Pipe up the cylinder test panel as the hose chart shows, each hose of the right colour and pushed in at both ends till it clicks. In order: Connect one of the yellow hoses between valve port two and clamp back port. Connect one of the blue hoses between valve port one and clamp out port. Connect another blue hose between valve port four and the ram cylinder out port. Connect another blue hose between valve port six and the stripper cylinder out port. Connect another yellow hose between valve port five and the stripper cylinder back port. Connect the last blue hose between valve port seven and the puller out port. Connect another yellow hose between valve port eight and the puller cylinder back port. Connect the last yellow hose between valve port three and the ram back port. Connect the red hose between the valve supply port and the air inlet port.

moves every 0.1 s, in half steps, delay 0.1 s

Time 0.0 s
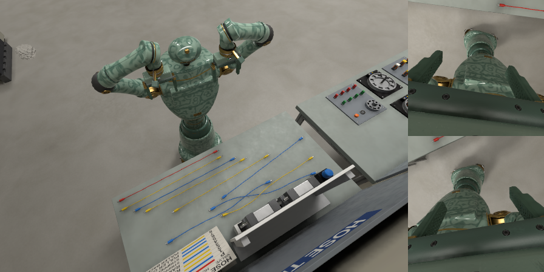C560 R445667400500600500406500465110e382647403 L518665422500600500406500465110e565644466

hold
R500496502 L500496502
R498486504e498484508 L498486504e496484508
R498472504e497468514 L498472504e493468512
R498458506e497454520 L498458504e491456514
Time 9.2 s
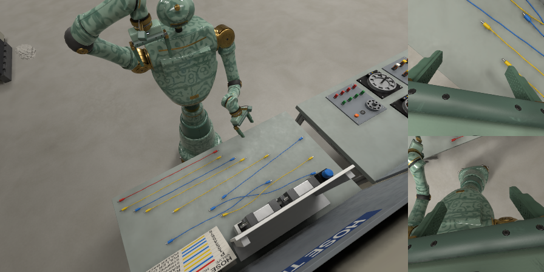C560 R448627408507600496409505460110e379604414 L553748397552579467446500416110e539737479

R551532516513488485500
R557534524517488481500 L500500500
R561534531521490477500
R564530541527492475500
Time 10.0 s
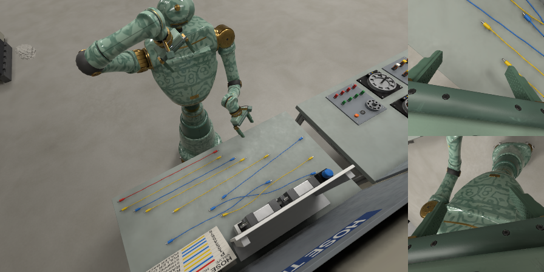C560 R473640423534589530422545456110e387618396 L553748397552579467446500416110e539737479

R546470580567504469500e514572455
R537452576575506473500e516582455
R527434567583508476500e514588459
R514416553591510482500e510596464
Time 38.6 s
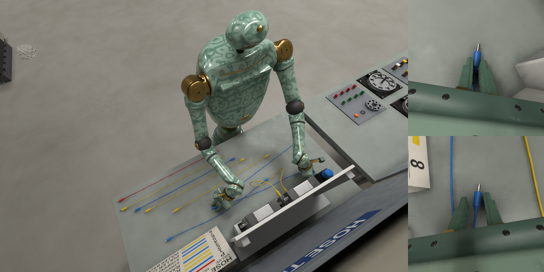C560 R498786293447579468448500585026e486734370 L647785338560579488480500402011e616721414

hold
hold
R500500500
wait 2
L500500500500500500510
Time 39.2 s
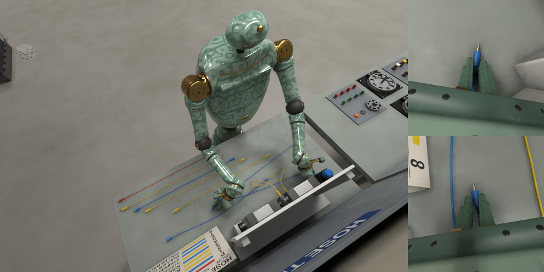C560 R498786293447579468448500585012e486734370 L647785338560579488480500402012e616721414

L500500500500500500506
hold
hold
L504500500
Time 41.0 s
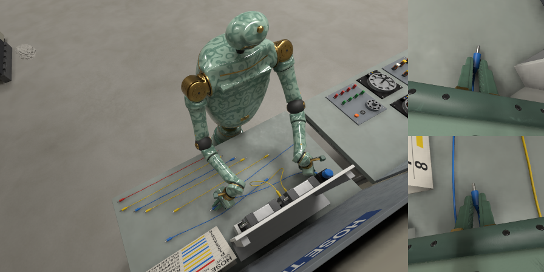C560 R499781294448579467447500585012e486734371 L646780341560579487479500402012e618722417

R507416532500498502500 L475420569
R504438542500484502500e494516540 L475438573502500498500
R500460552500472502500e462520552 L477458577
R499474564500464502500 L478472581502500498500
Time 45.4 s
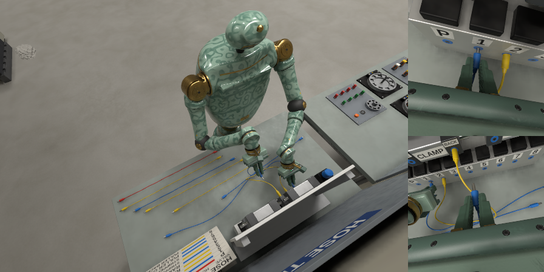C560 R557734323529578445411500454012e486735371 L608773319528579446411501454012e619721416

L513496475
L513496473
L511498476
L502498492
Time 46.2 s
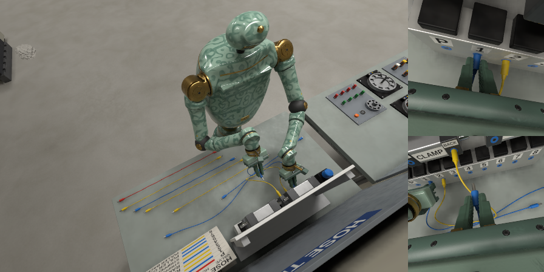C560 R557735323529579445411500454012e486735371 L609773317528579446411500454012e619719414

hold
L498498500500500500514
hold
hold
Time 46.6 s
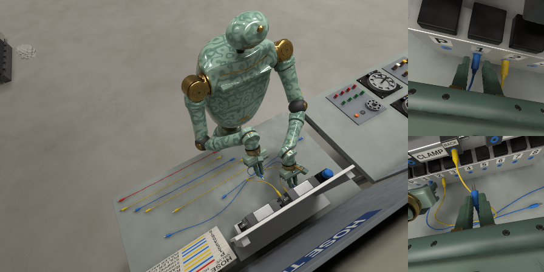C560 R557735323529579445411500454012e486735371 L609772317528579446411500454026e619719414

hold
L496498508
L480488539
L465476572
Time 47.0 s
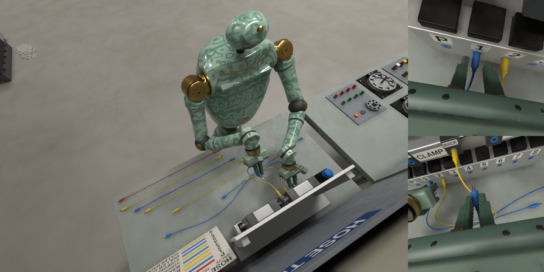C560 R557735323529579445411500454012e486735371 L608772319528579446411500454026e619720415

L464468592
R504500504502500498500 L476466593e523526567
R530510503506500490500 L504464588500500500500e537514566
R558520501511500479500 L534460583e549502570
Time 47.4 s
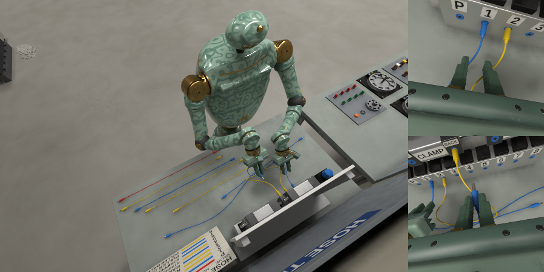C560 R558735323530579446411502454012e486735371 L602765337528579445411500455026e623726428

R572526503513500473500 L552458580e553492572
R572524505513500471500 L558456580e557484572
R570524505513500471500 L557456578e557476572
R570524503513498471500 L559456577e557468572
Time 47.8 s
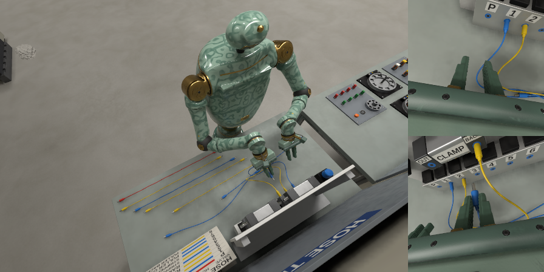C560 R573740324543577453413522456012e489734370 L612756354527579445411500455026e634725443

R572524503513498471500 L559456577
R568522503513500473500 L555460572
R542512502509500482500 L534474547
R514502501 L513490517
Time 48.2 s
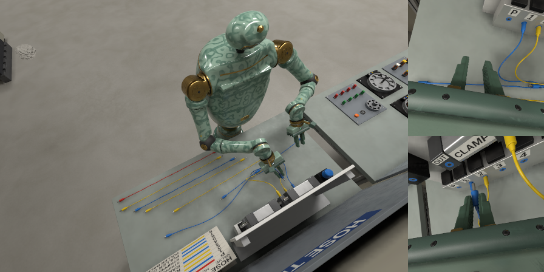C560 R587746325557572461419542459012e492733370 L623747370528579445411500455026e646717459

hold
hold
hold
R526494495
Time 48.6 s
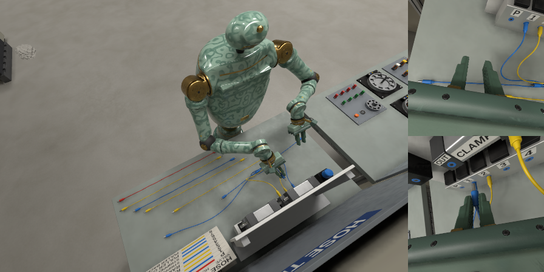C560 R588746325559571461420544459012e492733370 L624747370528579445411500455026e647715461

R547490486
R555490480498500500500
R547490480
R531492479
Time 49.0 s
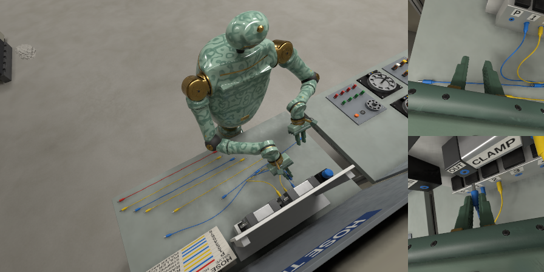C560 R597744322559571461420543458012e500731368 L624747370528579446411500455026e647715461

R517496477
R511498479
R509498482
R509498482
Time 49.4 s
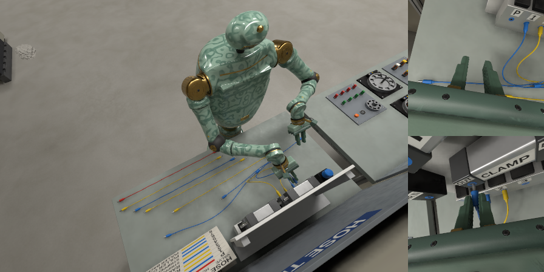C560 R601744317559571461420544458012e505727365 L624747370528579445411500455026e647715461

R509500476
R511500474
R511500472
R511500474
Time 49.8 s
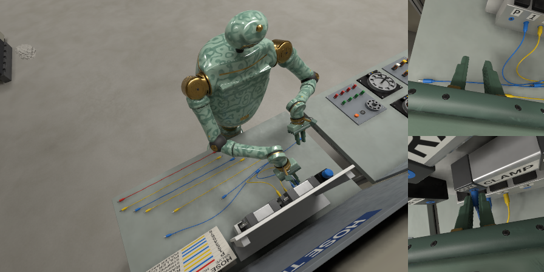C560 R603744315559571462420543458012e507725363 L624747371528579445411500455026e647715461

hold
R503500484
R502500492
R500500494
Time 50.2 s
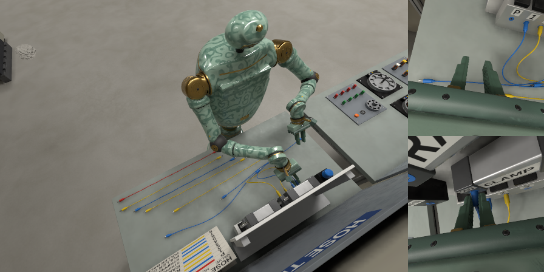C560 R603744315559572462420543458012e507725363 L624747371528579445411500455026e647715461

hold
hold
hold
R500500498500500500500
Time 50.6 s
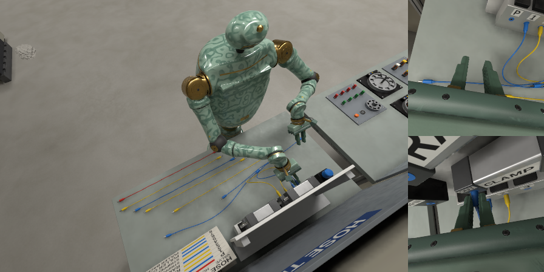C560 R603744315559571462420543458012e507725363 L624747371528579445411500455026e647715461

hold
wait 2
R500500500500500500500
hold
hold
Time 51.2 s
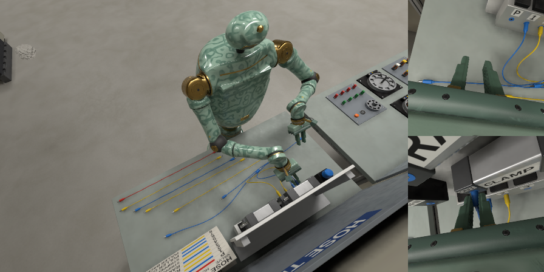C560 R603744315559571462420544458012e507725363 L624747370528579445411500455026e647715461

hold
R500500500500500500515
hold
hold
R487492521498502500500 L502496508500492500500
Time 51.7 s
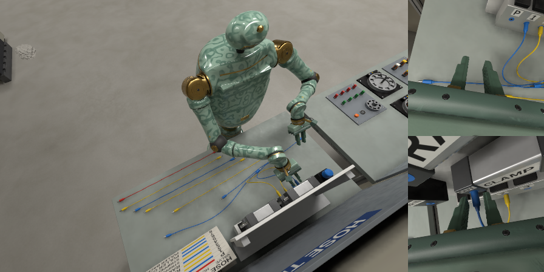C560 R603744315559571462420544458027e507725363 L624747370528579445411500455026e647715461

R466482554 L509494520500478500500
R438482559498506504500 L511492530500470500500
R416488538496516510500 L511490532500468498500
R400498510497524516500 L509490530500466498500
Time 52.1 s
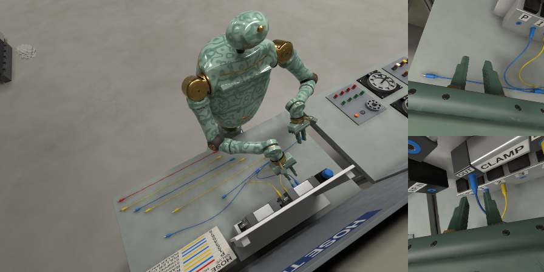C560 R596741323558571460419543459027e502730369 L626746374534579450417500444026e645717461

R391502491497528520500 L511492528500466498500
R387504483497530522500e471516525 L511492528500466500500
R385504483497530522500e473514523 L511494530500466500500
R385504483497528522500e475514525 L511496530500466498500
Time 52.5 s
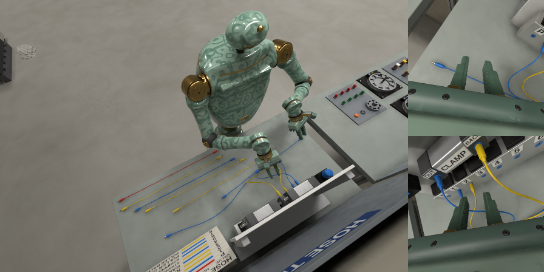C560 R574741322540576449408531475027e495735376 L628744380546579459433500425026e639723461

R385504483497530522500e479514527 L509498528502466498500e450538496
R385502483497530522500e481510527 L509500524502466500500e442538497
R385502483497530522500e479510525 L509502522500466500500e426542497
R389510483497530522500e477508521 L511512526500466498500e422540505
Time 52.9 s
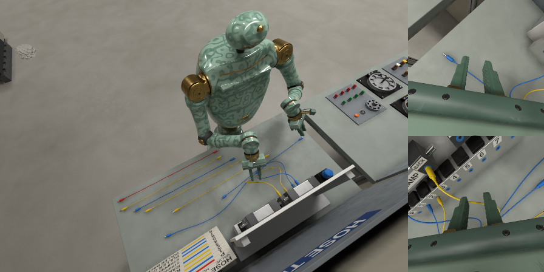C560 R550742319517579442401516494027e489738381 L630744386554579472453500412026e629730461

R393520485497532524500e473508517 L515524529500466498500e432532513
R409534486499534518500 L519540529500466498500e451520516
R427550487498534510500 L521554523502468498500e465514516
R443566488500536504500 L521564519502468500500e468510511
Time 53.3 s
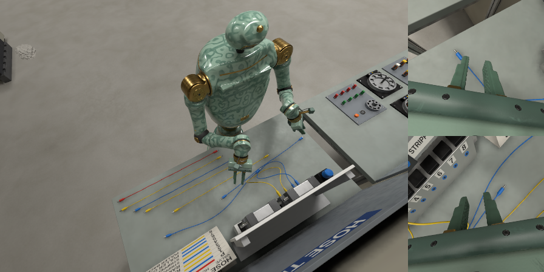C560 R528746315492579439401502516027e483740385 L633749391559579485477500403026e616737463

R457578488500536502500 L519566515500468500500e470508507
R466586489500536500500 L517568515500468500500e480506503
R468588489500536500500 L519568515500468500500e490504498
R478566493500528500500 L513550511500476500500e496502498
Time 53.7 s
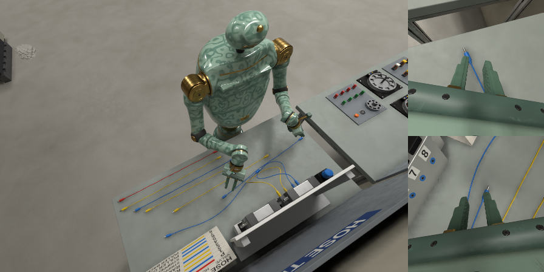C560 R518762313475579444409500541027e479740387 L637763395561579501500501400026e610739464

R490530498 L506522506
L500502502498498500500
hold
hold
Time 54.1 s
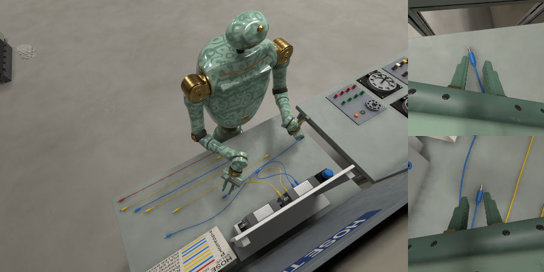C560 R515771312468579447415500552027e479740387 L639770396561579507511500401026e610739464

L500500500
R500504498500504500500 L502504500500496500500
R498520494500518500500 L506522502500482500500e477508483
R496536490500532500500 L512538501500470500500e461512472
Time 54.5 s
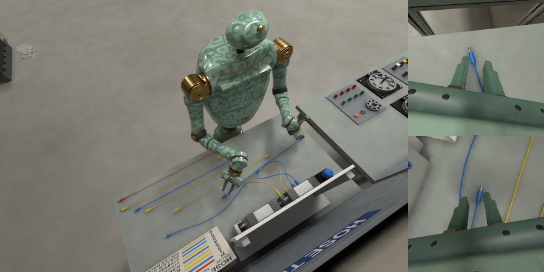C560 R515771312467579448415500553027e480740387 L639770397561579508512500401026e610739464

R493544488500540500500 L516548501500464500500e456510464
R493546488500536500500 L514546503500466500500e464506464
R492544490500526500500 L512544505500476500500
R492538492500514498500 L510538506500488498500
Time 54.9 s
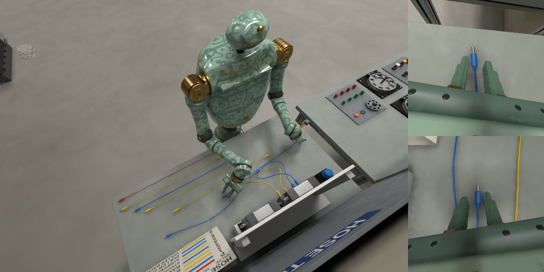C560 R514780309455579458431499573027e489739385 L642780397557579522536500407026e602741457

R496522496 L506522504
R498508500
hold
hold
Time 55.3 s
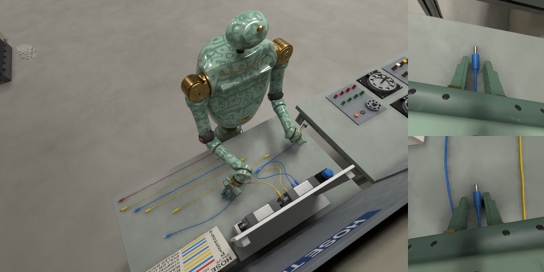C560 R513785308453579461436500577026e491739383 L644785398556579525541500409026e602741456

R500500502500500500474 L500500500500500500474
hold
R500500500
hold
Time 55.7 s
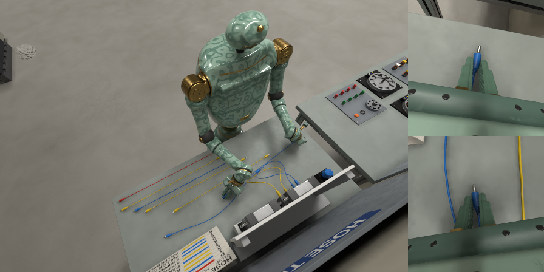C560 R513785309453579461436500577012e490739383 L643785398556579525541500409012e602741456

hold
hold
R500454500 L498458498
R502412502500498500500 L496420494500502500500e459504486
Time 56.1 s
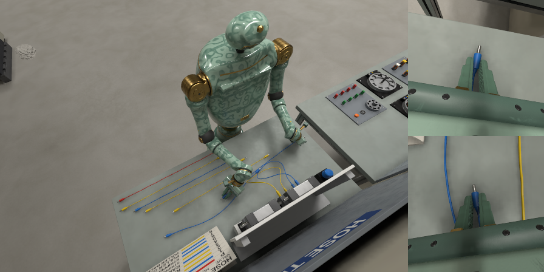C560 R513785308453579461436500577012e490739383 L644785398556579525541500409012e602741456

R506410506500486502500 L489418486500512500500e461502484
R508430508498474502500 L481434477502522500500e479502489
R512446509500466502500 L475448467502528498500
R514452509500462502500e464504504 L472454461500532498500
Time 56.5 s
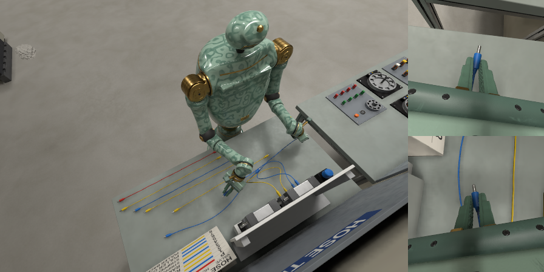C560 R515769309457579456429500570012e491739386 L641770395558579520532500405012e596741453

R514454509500462502500e462502500 L468458459500534500500
R517456511500462500500e464502500 L468458459500534502500
R519458513500462500500 L468458457500534500500
R523460513500462500500 L466460457500534500500
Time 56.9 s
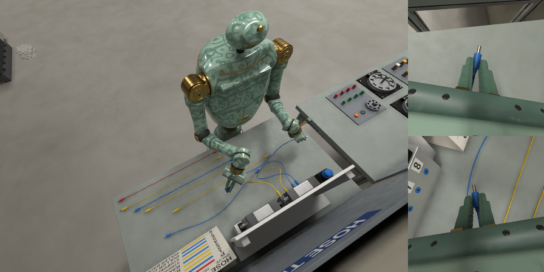C560 R518759311471579446412500547012e484740387 L635760386561579506509500400012e596741451

R527464513500462500500 L466460459500534500500
R530468511500462500500 L466458459500536500500
R537472512500462500500e479496483 L466458457500536500500e513494477
R543474512500462500500e483494479 L466460457500534500500e513494475
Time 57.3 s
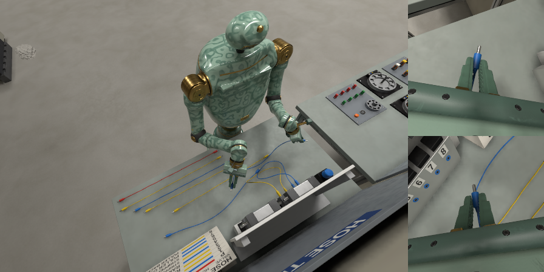C560 R523751314487579440402500521012e479740386 L628751377561579490483501402012e597741447

R549480512500462500500e489494478 L466460459500534500500e509494474
R553484514500462500500e491492476 L466458459500534502500e507492472
R557488514500460500500 L464458458498534502500
R555492512500460500500 L464460458498534500500
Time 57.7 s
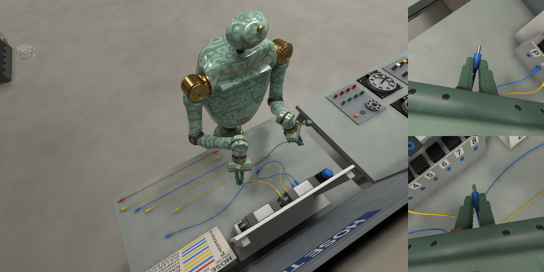C560 R534747317504579438400500492012e476739382 L620743368556579475458501409012e599739442

R552498510502462500500 L464460460500534500500
R550504506502464500500 L464458460500534500500
R552518500500468500500 L464458460500534500500
R554536494500474498500 L462458460500534500500e506484462
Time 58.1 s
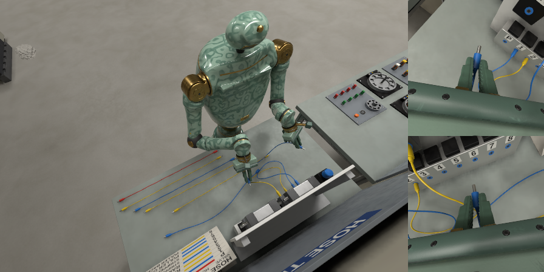C560 R545746319521579442406499465012e474736376 L613734359548579462437501422012e599737434

R549562480500486498500 L464458462500534500500
R543586468e505490476 L464458460500534500500
R534596460 L462460460500534502500
R526592461 L464462464498532502500
